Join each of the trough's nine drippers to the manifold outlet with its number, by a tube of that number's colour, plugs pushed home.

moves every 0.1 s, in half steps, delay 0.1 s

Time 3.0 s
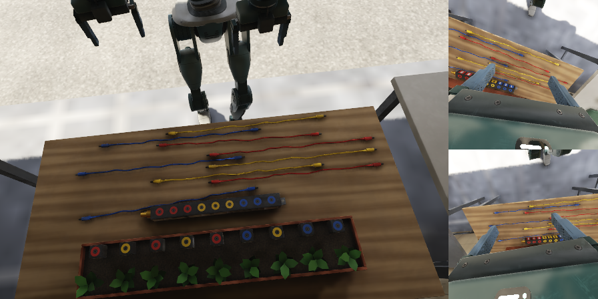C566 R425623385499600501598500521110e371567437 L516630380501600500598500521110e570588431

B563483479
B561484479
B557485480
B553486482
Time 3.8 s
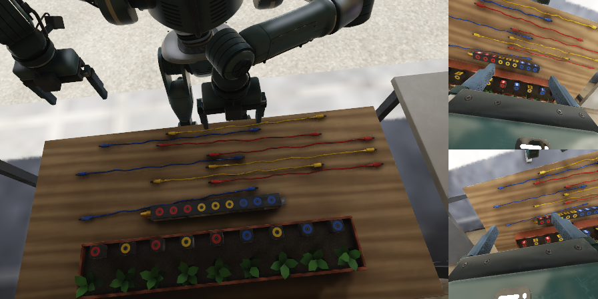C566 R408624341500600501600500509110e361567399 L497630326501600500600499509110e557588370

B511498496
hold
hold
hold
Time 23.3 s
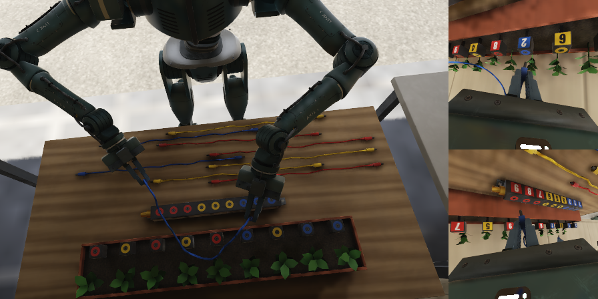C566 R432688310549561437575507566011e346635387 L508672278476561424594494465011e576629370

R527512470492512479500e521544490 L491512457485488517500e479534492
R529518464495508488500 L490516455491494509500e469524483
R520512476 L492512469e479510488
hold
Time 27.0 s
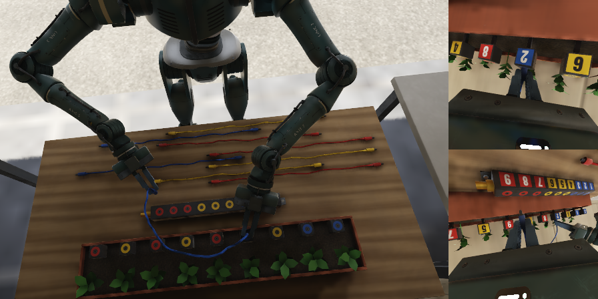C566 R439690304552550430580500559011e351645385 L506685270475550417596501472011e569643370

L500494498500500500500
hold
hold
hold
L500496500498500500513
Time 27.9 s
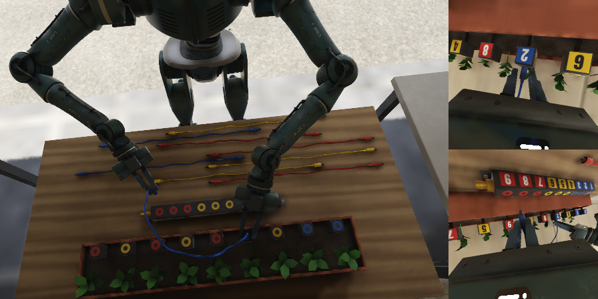C566 R439690304551550430580500559011e351645385 L506684269476550417596500472024e570643370

R556500507 L505496514
R583498511 L508490525
R601500512 L509486533
R607500513e570548458 L511486541
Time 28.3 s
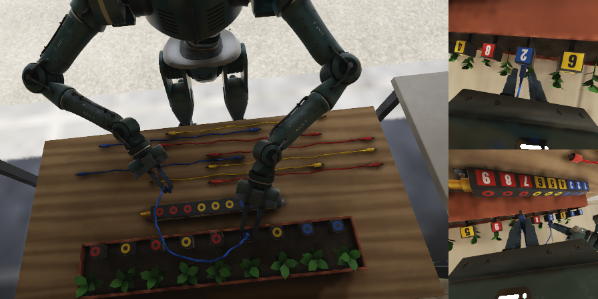C566 R453690305552550430580500560011e357651381 L507682274476550417596500472024e572643372

R607500513 L512486547
R607500513 L516486555
R607502511 L519484566
R608502507e593530465 L524482574e547486544
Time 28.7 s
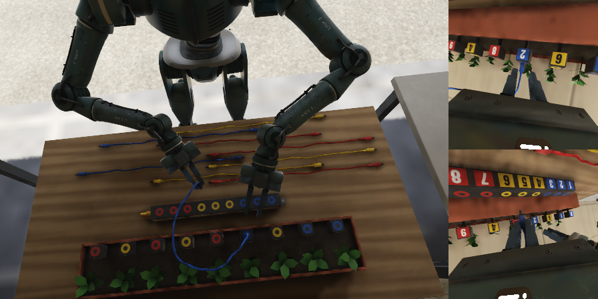C566 R476691308551550430580500559011e375662372 L510679285476550417596500472024e580642378

R608502505 L527482583e548482550
R608504499 L531482591e551482562
R603506490 L537484593e550480570
R596514474 L553484583
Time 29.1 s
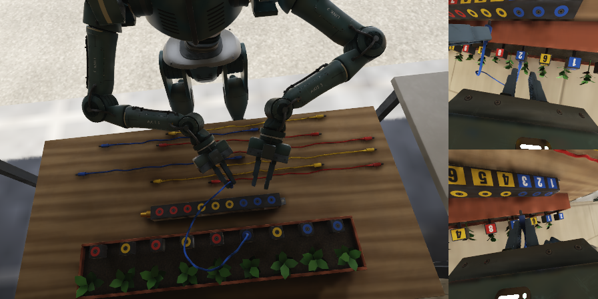C566 R500691308551550430581500559011e396667365 L517675304476550417596500472024e591639390

R586522457 L569490568
R562524453 L571494540
R537520459 L561498515
R514512473 L536498503
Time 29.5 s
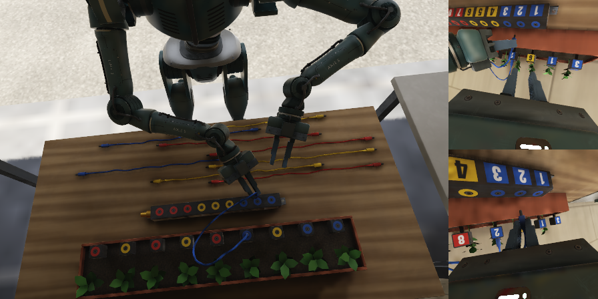C566 R516696299551550430581500559011e416667362 L531673316476550417596501473024e601632407

hold
L502500500
hold
hold
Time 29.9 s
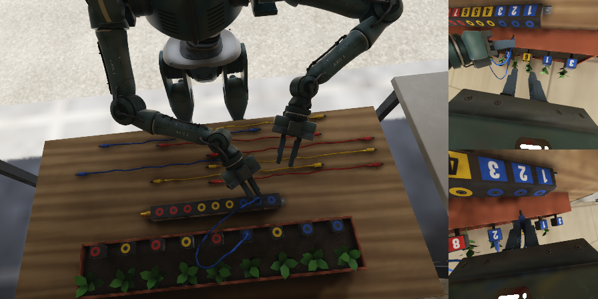C566 R517697297551550430580500559011e419667362 L534673316476550417596501472024e602630411

hold
hold
hold
R503510508
R507520517
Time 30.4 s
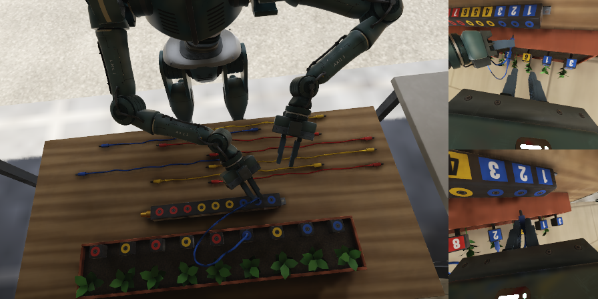C566 R517697297551550430580500559011e419667362 L534673316476550417596501472024e602630411

R505526514
R502526504
R500524500
R500516500
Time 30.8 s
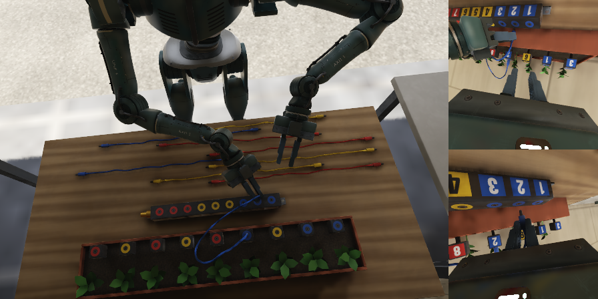C566 R518702299551550430580500559011e420669364 L534673316476550417596501472024e602630411

R500512500
R500510500
R500510500502500502500
R500510500
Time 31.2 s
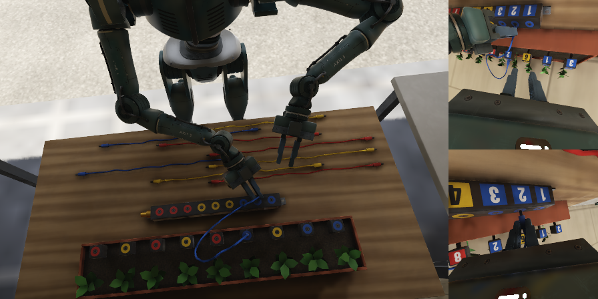C566 R518705299551550430581500559011e420670365 L534673316476550417596501472024e602630411

R500510502
L500502498
hold
hold
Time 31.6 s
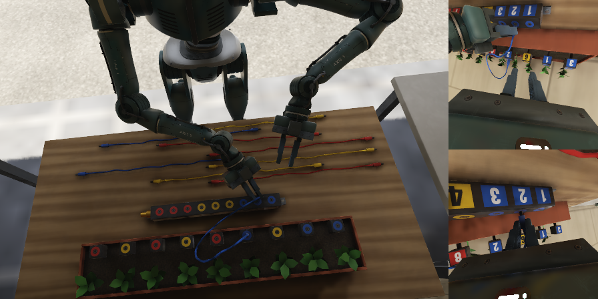C566 R518705299551550430581500559011e421670365 L534673316476550417596500472024e602630411

R500520502504500502500e500496496
R498532502506500502500
R498542504510500505500
R496548506511500507500
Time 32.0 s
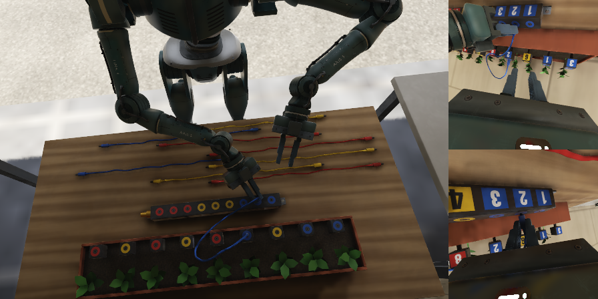C566 R518706299551550430580500559011e421670365 L534673316476550417596500472024e602630411

R496558506511500509500
R496564506
R496564506513500507500
R496556506
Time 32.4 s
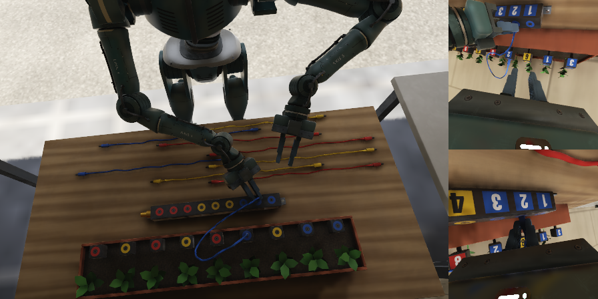C566 R518708299551550430580501560011e422670365 L534673316476550417596500472024e602630411

hold
R496548506
R498534504510500505500
R500518502506500502500
R500506502502500500500
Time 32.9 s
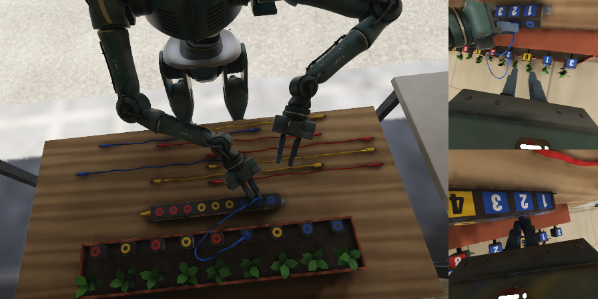C566 R518708299552550431580501560011e421671366 L534673316476550417596500472024e602630411

R502498500500500498500
R502496500
hold
hold
R502498500500500500513
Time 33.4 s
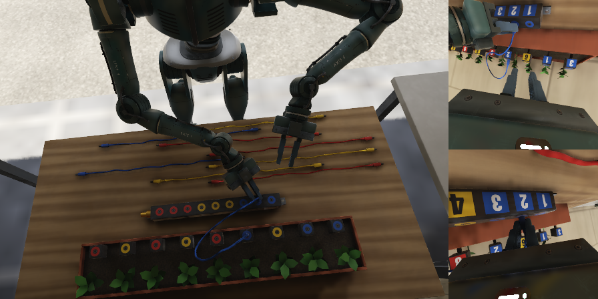C566 R518708299552550431580500560011e421671366 L534673316476550417596501472024e602630411

R502500500
hold
R496502502
R489494511
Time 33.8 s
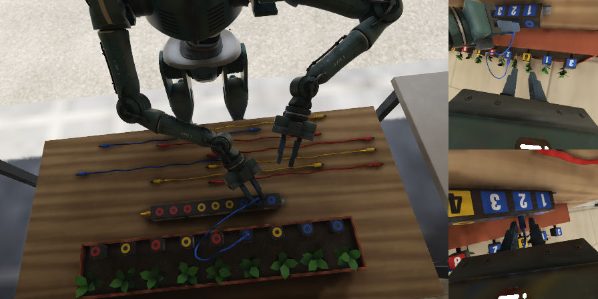C566 R519707299552550431580500560024e421671366 L534673316476550417596501472024e602630411

R482484525
R475474534e460502501
R471468540
R473472536
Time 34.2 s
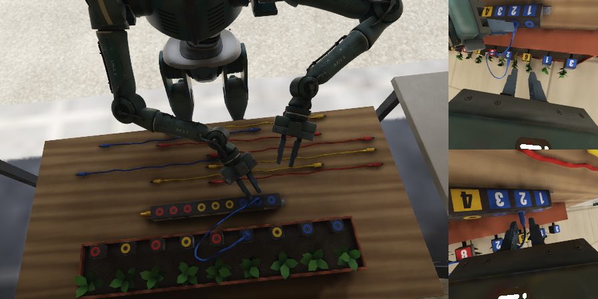C566 R515704304552550431580500560024e415672366 L534673316476550417596501472024e602630411

R478480528
R489488515
hold
hold
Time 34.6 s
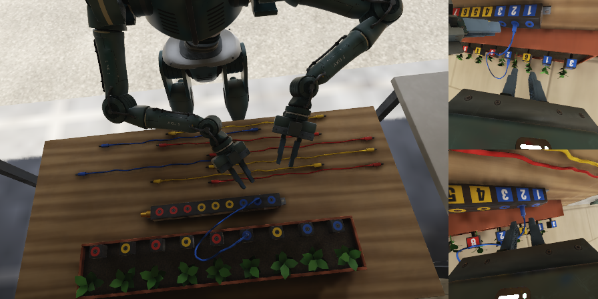C566 R510699310552550431580500560024e409672367 L534673316476550417596501472024e602630411

hold
hold
B499504500
B499511500
B499518500
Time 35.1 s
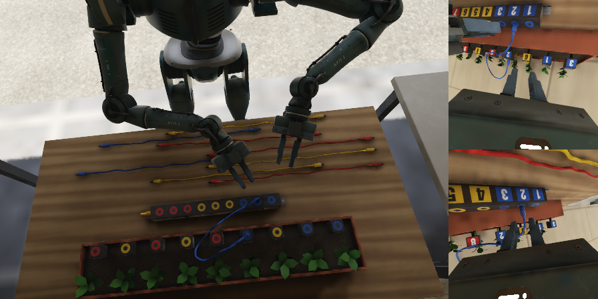C566 R511699310552550431580500560024e410672367 L534673316476550417596500472024e603630411

B499524500
B499529500
B499532500
B498532500
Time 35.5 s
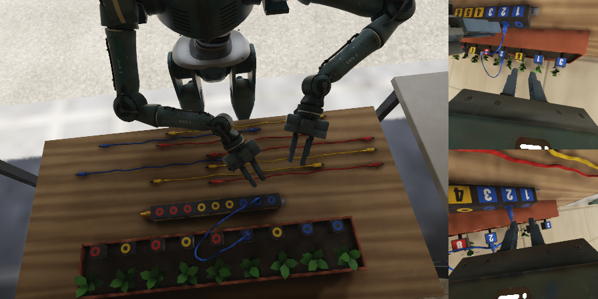C566 R521699312552550431580500560024e419672369 L544673317476550417596500472024e613630412

B498531500
B498528500
B499523500
B499517500
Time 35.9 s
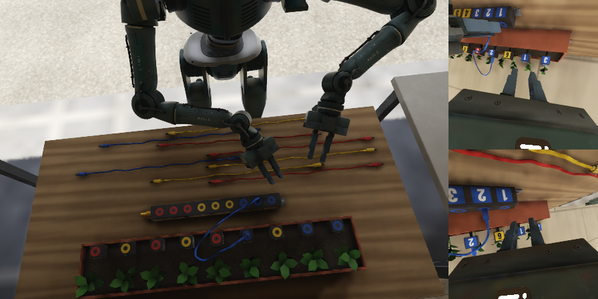C566 R534699314552550431580500560024e433672370 L558673319476550417596501472024e626630414

B500510500
hold
hold
hold
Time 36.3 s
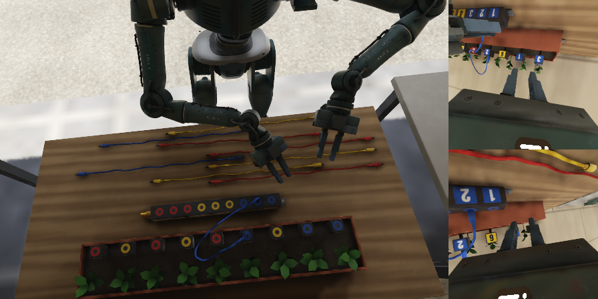C566 R540699314552550430580500560024e438672371 L563673320476550417596501472024e631630415

hold
hold
R485488517500500500495 L508488521500500500495
R469476536500500502500 L519478542
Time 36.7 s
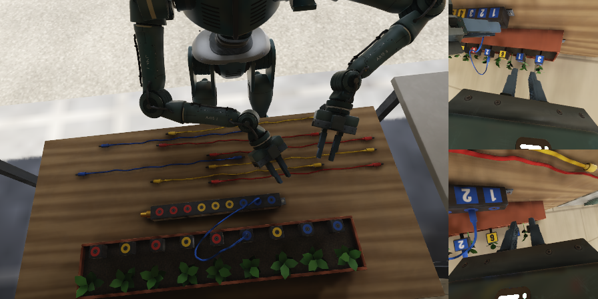C566 R539699314552550431580500560024e438672371 L563673320476550417596501472024e631630415

R456470545503496508500 L532476553507506493500
R453474540509490517500 L540484549513512485500
R455482530512488523500 L541496537516514479500
R462490521512486527500 L538504525518516477500
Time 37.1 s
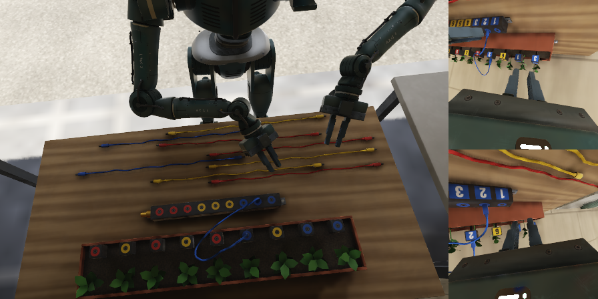C566 R530693323551555434578503562019e429670371 L569669330476555420595497469019e634622426

R467496515512484527500e483458468 L537510517520518476500
R469498514514484529500e486456469 L537512515522520476500
R467500509514486529500e492460471 L537516513522520476500
R469502506514486527500 L537518509520518476500
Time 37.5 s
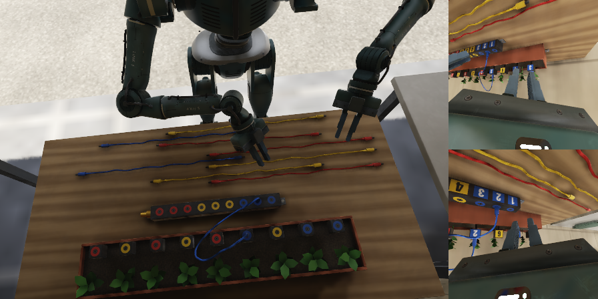C566 R523692327544571445569512571019e424662365 L578670334477570432588486455019e635619431

R470504504514486527500 L538520505520518476500
R470504502514486529500 L538522503520518476500
R470506500514484529500 L540524501520518476500
R472506498512484527500 L538524501520518478500
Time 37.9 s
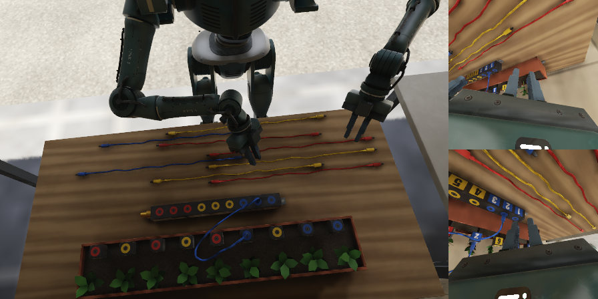C566 R516693328533584457557518580019e423655360 L586675336483583447578478441019e634620429

R474508496512486527500 L536526499520518476500
R474510494514486527500 L536528497520518476500
R474510494514486527500 L537530495520518476500
R475510492512486529500 L535530493520518476500
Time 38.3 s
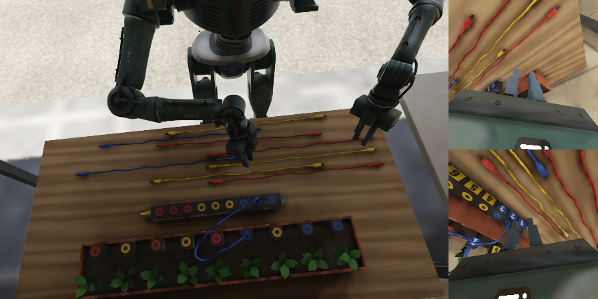C566 R510695327519593469543521588019e425649356 L594680335492592462564475427019e634621422

R477512492512486529500 L533530493518518475500
R479512490514486527500 L533532493518518475500
R479512490514486527500 L531532490520516476500e487508457
R479514490512486527500 L529530490520516476500e486504455
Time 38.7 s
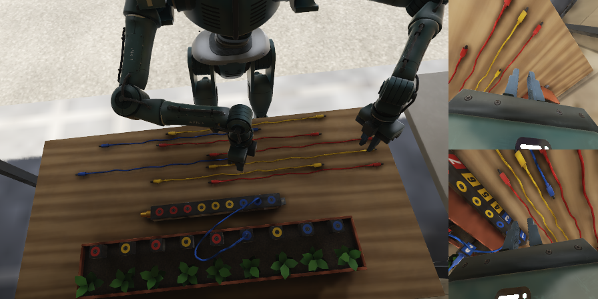C566 R504697325501598479528520594019e431645353 L602687334506597476548476416019e632624414

R481516488512484527500 L527530492520518476500
R481516488514484529500 L527532492520518476500
R481514488514486529500 L525532492520518476500
R481516490512486527500 L523530492518518475500
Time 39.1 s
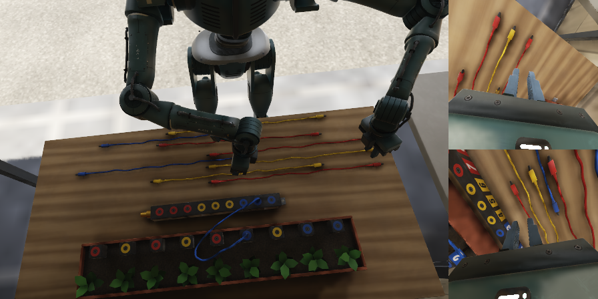C566 R500700323482598488513515598019e438642352 L608694332522597489533482407019e628626404

R481518490512486527500 L521530492518518475500
R483518491512486529500 L521530494520518476500
R483520491512484527500 L523530494520518478500
R481522490510486525500 L523532494518516477500
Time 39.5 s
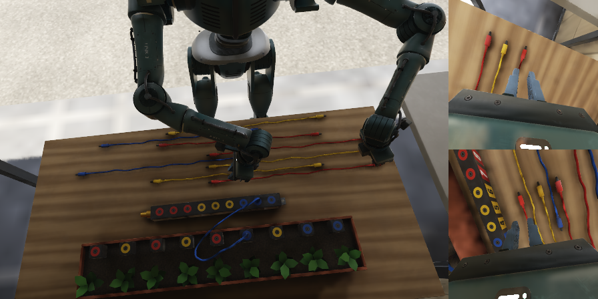C566 R496704320462592494500506600019e448641351 L613701330539592499517492402019e623629395

R479530492507490519500 L522540496511510485500
R479536492 L522544498505506492500
R484526495502498502500 L516530499502502496500
hold
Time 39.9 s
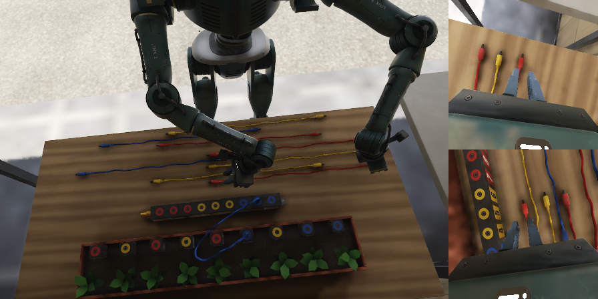C566 R491711318450587496492500600019e453643352 L618709329549587504508500400019e619633390

hold
hold
hold
R484512503 L512512505500498500500
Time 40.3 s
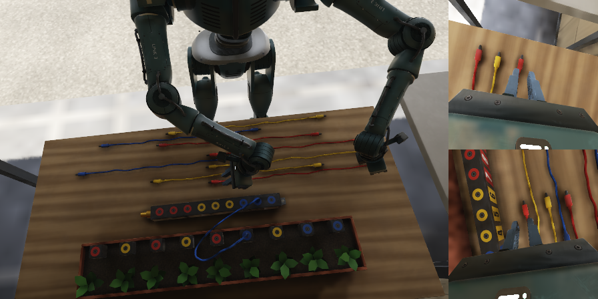C566 R491712318450587496492500600019e453644353 L619711329550586504508500400019e619634390

R469524506 L521522510500496500500
R465532507 L523530512500496500500
R471534506e480508500 L519534508
R482530503 L514532505500498500500
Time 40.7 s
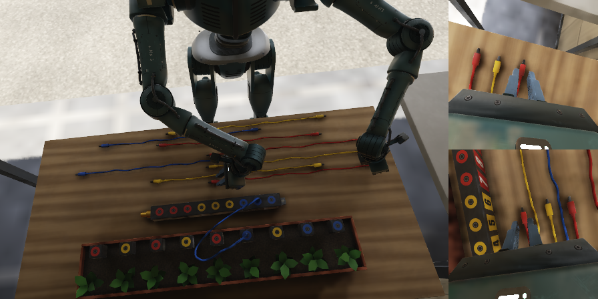C566 R485717319450587496492500600019e448646353 L623716331550586506511500401019e619635391

R490522501 L508524503
R494518502 L504518502
R496514500 L502514502
R498508500
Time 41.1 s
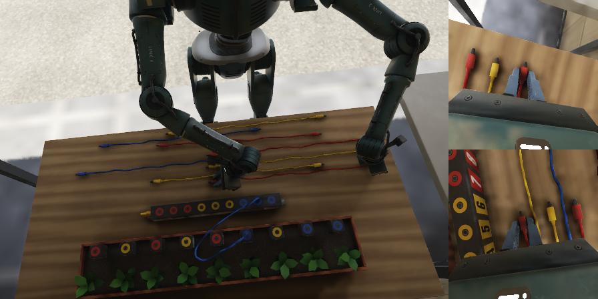C566 R482722320450587496492500600019e447647354 L624721331550586506511500401019e618638391

hold
hold
R498506500500500500481 L500504500500500502481
R498502500 L500502500
hold
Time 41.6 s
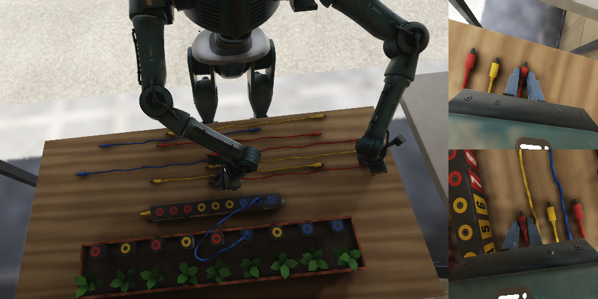C566 R482722320450587496492500600015e447648354 L624721331550587505511500401014e618638391

hold
R500502500
R500498500 L500498500
R502482500 L492480499
R500460502 L480458494e504478496
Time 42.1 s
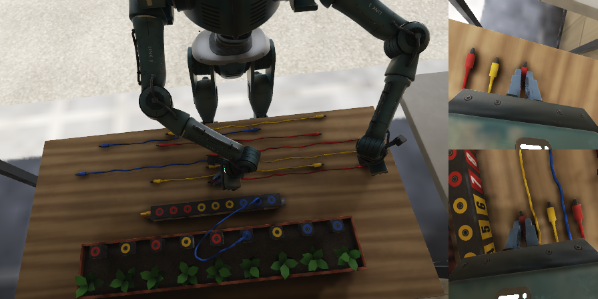C566 R482722320450587496492500600011e447648354 L624721331549587506511500401011e618638391

R492444505498504496500 L457440488498498504500e503470490
R479436506495508492500 L433430482495496508500
R469442508489512485500 L418432477489490515500
R463452507486516479500 L412442475484486521500
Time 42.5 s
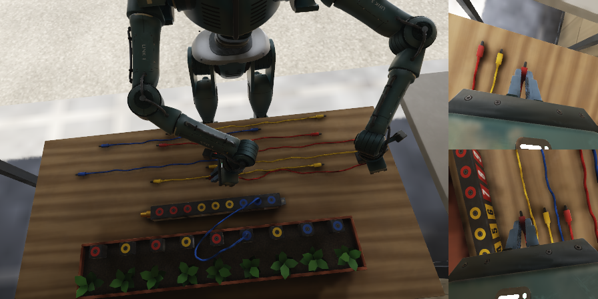C566 R480711321453588495494502600011e439643352 L615709329547588504513498401011e619632390

R455460506484520475500 L406448472484486523500
R451464506484520475500 L402452468484486525500
R449470506484518477500 L402458468484486523500
R447472506486518479500 L402460468484488523500
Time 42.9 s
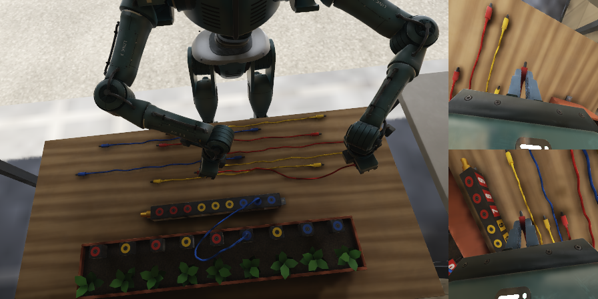C566 R471701322468594490509514599011e419639354 L595697323531595498524490403011e617630387

R445476506486516479500 L400462466484488523500e476492470
R446478504486516477500 L398464466484488523500
R444480503486518477500 L399468464484488521500
R442482503484518477500 L397470461484486523500
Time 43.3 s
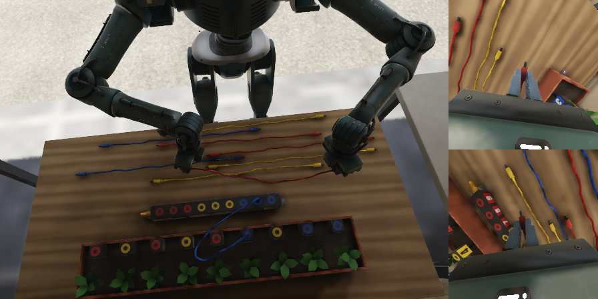C566 R459695323483597482525522594011e400637363 L573688316516598488535483408011e612629381

R444484501484516479500e429478560 L399472464484486523500
R444486499486516479500 L401472464484488521500
R444486497486518477500 L401474460484488523500
R442488497484518475500 L399476458482486525500
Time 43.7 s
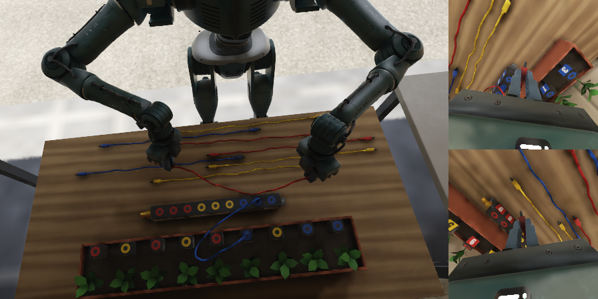C566 R447692324496596471541527587011e384633377 L551682308501597478547480414011e604631373

R442490495482518474500 L399478458482486525500
R444492493482520474500 L401478458482486523500e452508474
R449492490482520474500 L403482458482486525500e452506476
R451494488482520474500 L407482456482486527500
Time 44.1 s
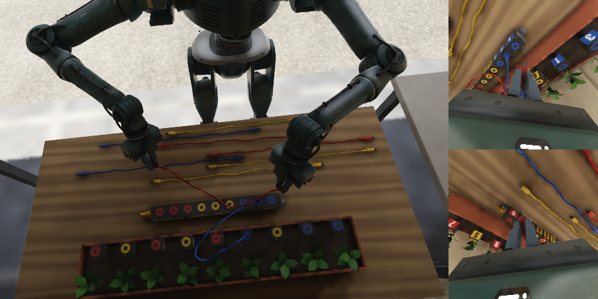C566 R434689323509591459559528576011e373628393 L528677299487593465560479423011e593633367

R455496488482520474500 L415486457482484527500
R459496487482520472500 L421488457480484524500
R465498483482518474500 L431492460480486524500
R469500481480518474500 L435492461482486527500
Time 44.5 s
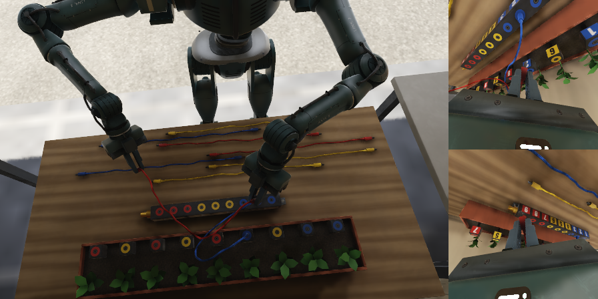C566 R425688320519582445575524562011e368623406 L509673290475583451572482433011e582636363

R476502480480520474500 L443494461482484527500
R478502478482520474500 L449496464480484524500
R484504477482520472500 L457498464480486524500
R488504475482520472500 L461500465482486525500
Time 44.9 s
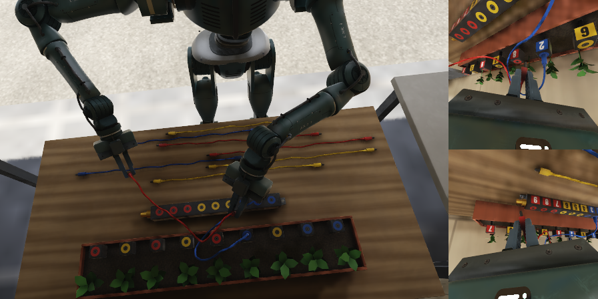C566 R419688316525568431587516547011e367621411 L496672281466570437582488444011e574641362

R492504473482520474500 L467504467482484525500
R496506472482520474500 L471504465482486525500e469526506
R503512464488514481500 L473510462487490517500
R507516458493508489500 L473516460493494507500
